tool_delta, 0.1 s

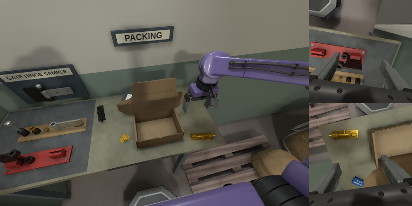R 183 427 337, 0 100 0, -98 0 -19, 94. L -625 428 76, 0 100 0, -98 0 -19, 94. Base. Camera 630, 0 77 64, 100 0 0

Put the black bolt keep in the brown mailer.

R499500500500500499460 L500500500 B500500500
